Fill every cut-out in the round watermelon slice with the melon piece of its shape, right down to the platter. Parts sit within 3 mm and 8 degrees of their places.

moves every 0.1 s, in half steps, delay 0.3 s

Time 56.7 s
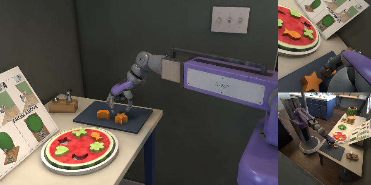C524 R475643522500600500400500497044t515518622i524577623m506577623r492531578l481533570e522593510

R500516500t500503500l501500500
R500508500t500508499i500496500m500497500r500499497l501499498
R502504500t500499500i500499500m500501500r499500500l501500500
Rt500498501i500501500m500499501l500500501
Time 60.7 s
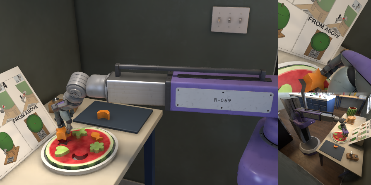C524 R427641482500600501430499571028t515525622i524566623m507569623r492529566l483531559e473591460

R502502500500500498500
R502508500
R502512500500502498500
R503510503t502509498r499501498
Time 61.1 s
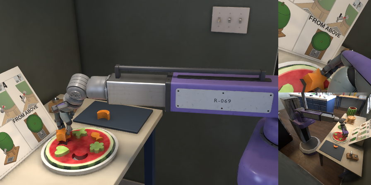C524 R426642482500600501430499572028t515525622i524566623m507569623r492529566l483531559e473591459

R503508503
R504508501
R502506500
R502506500
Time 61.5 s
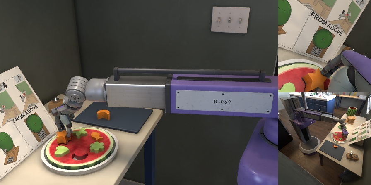C524 R427645482501600501431500572028t516525622i524566623m507569623r492529566l483531559e473594459

hold
hold
hold
R502504500
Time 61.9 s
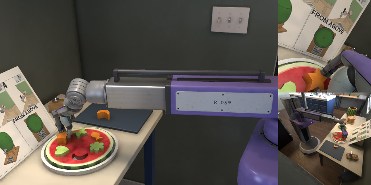C524 R427646482501600501431500572028t516525622i524566623m507569623r492529566l483531559e473595459

R502510500
R502512500
R502510500t500507499i500497500m499496499
R502508500t500502500i500499500m500499500r500500499l501500500
R502504500t500499500i500500499m500501500r500499500l501500500
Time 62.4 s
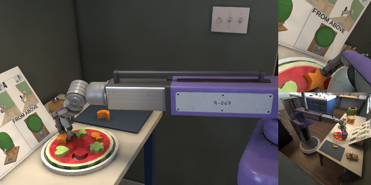C524 R427648482501600501431500572028t516525622i524566623m507569623r492529566l483531559e473597459

Ri500501500r499500500l500500501
Rt500499500m500501500r500501500l500500501
Rt500498500i500501500r500501500
Rt500496500i500504500m500503500r500500499
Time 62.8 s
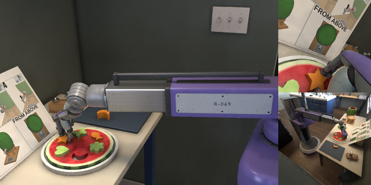C524 R426649482501600501431500572030t516524622i524566623m507571624r492529566l483531558e473598459

Rt500493500i500510500m500506500r500500502l500500502
Ri500508499m500506499r500500505l500499505
Rt500495500i500505499r500500506l500500505
R504492501i500500499m500501499r500500506
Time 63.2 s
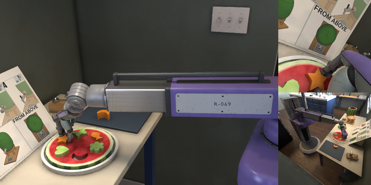C524 R426650482501600501431500572034t516522622i524570624m507572623r492530567l482531559e473598459

R504478501t499497500m500499500r500500504l501500505
R509460513500508500500t499505500i500495500m500497500r499502505l500502507
R521448532500526500500m500496500
R537454552500544500500i500496500m500496500
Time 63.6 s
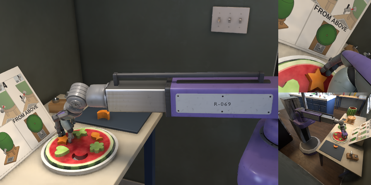C524 R427649482501600501431500572045t515517622i524576623m507577622r492529574l482531564e473596459

R549472568500560500500t500504500m500496500
R555488577500568500500t501504499i500498500m500499500r500499498l501500500
R556496580500570500500t501500500i500499500r500500499l500500501
R556496580502572500500t500501500m499500500
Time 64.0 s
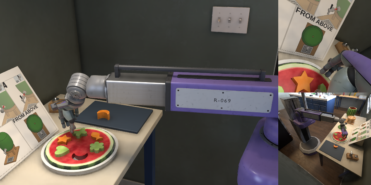C524 R432640489501600501448500585035t515522622i524571623m507572623r491532579l482532570e473589463

R558498582502572500500t500504500i500498500m500497500r500499498l500500499
R556498582500572498500t500501500i500501500m500499500r500500499l500500501
R558500580500572498500
R556502580500572498500
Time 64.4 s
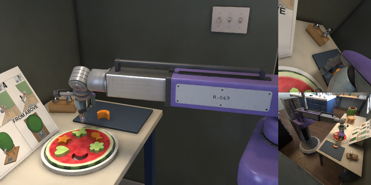C524 R443639505500600500496500600032t515524622i524569623m506571623r491532578l482532570e472589473

R557506578500570500500
R546512565500556500500
R531516543500536498500
R516514520500518498500
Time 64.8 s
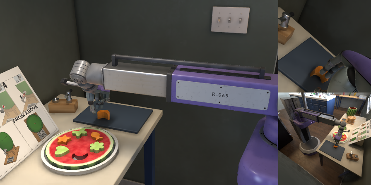C524 R454640521500600499544501590031t515525622i524570623m506571623r491532578l481532570e469590488

hold
R502500500
hold
hold
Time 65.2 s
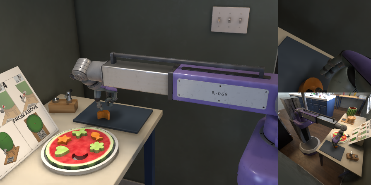C524 R459643529500600499563501577031t515525622i524570623m506571623r491532578l481532570e468592495

R502508499
R502518499
R502524500
R502522500502500500500t500501500i500499500m500499500
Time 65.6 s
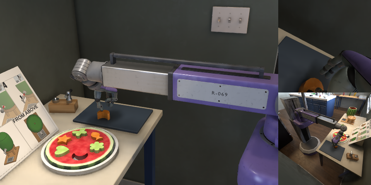C524 R459643529500600500563500577031t515525622i524570623m506571623r491532578l481532570e468593495

R502516500t500503500l501500500
R502508500t500507498i499497499m500497499r500499496l501500497
Rt500499500i500501500m500501500r500499500l501501501
Rt500502500i500498500m500499500r500499499l501500500
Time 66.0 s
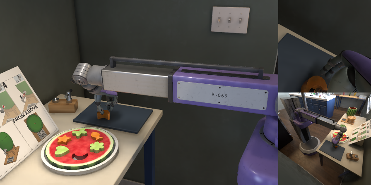C524 R459648529500600500563500577030t515525622i524570623m506570623r491532578l481532570e468597495

Rt500498501i500502501m500501501r500500501l500501502
Rt500503501i500498501m500496501
Rt500503500i500495500
Rt500504500i500492499m500495500
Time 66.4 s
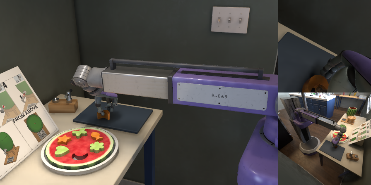C524 R459649529500600500563500577026t515528621i524569623m506569623r491531578l482532569e468597495

Rt500504500i500492499m500494500
Rt500504500m500494500
Rt500499500i500501500m500494500
Rt500505499i499499500m500498499r500500499l501500500
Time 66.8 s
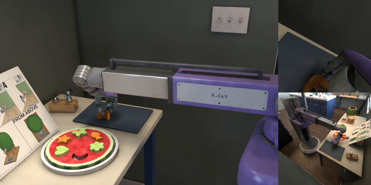C524 R459649529500600500563500577018t515531622i524563623m506564623r491531578l481533570e468597495

Rt501510497i499497500m500498498r500499496l501499497
Rt501508497i500498499m500499498l502499496
Rt500507498i500496500m500496499r500499496
Rr500499496l501499496
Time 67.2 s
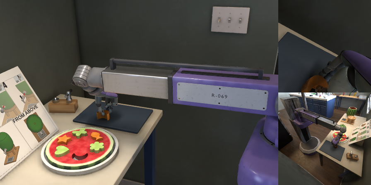C524 R459649529500600500563500577017t515531622i523563623m507562623r491531577l482532569e468597495

Rr500499496
hold
Rr500500496l501500499
hold
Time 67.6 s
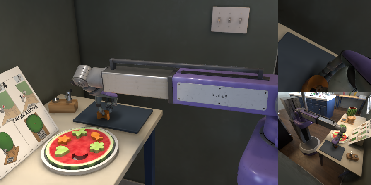C524 R459649529500600500563500577016t515531622i524562623m507561624r491530572l483531564e468597495

R502490500
R502476500
R501460494500492500500
R499444485500480500500
R497444470500462500500
R492456457500446500500
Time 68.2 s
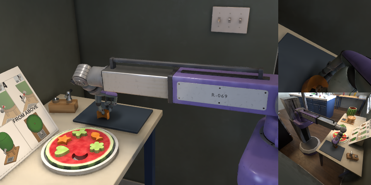C524 R459646529500600500563500578016t515531622i524562623m507561624r492530570l483531562e468594494

R490476448500434500500t501508497r500500498
R491486446500430500500t501509497m499496498r500500497l501500500
R490494448500430502500t501510497i499496499l501500499
R491496446500430502500r500500496l501500498
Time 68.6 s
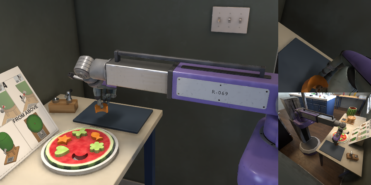C524 R457636522500600500537500593016t515531622i524562623m507561624r492530570l483531562e475586484

R491498446500430502500
R490498448500430502500r500500496
R489500446498430501500
R491500446498432501500
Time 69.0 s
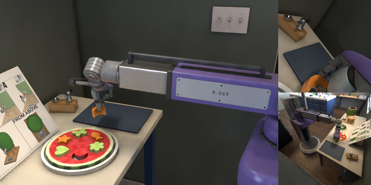C524 R455635511501600500489500599016t515532622i524562623m506561623r492529568l483531560e487586475

R491500446498430501500
R488498448500430502500
R488498448500430502500
R489498446498428501500
